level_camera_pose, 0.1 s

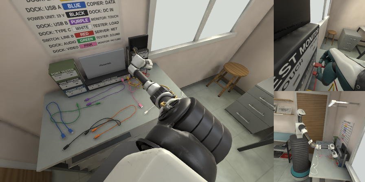R 71 578 740, -16 87 47, 92 -3 39, 3, tips 15 34 106, 18 59 108, 6 45 62, -10 43 56, -22 42 51. Base. Head -50 50. Camera 1493, 1 77 63, 100 -1 0
R518644435484587547592497539003t500500500i500500500m500500500r500500500l500500500 B500500500 E500500

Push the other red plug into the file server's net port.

R516644437483587547592497539000t504519490i505479483m500499501l501499501 E501500
